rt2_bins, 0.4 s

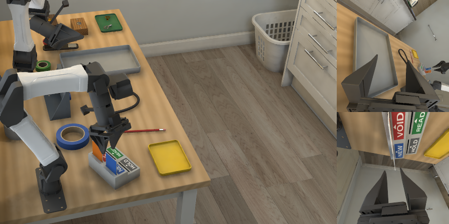R 239 -315 139, 17 -42 -89, 89 46 -4, 36. L 290 379 129, 75 -58 -32, -31 -73 60, 75. Camera -40 -1562 1283, 28 74 -62, 95 -31 5

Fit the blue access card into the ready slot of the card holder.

0 128 128 126 129 127 123 133 128 128 128 128 128 128 0
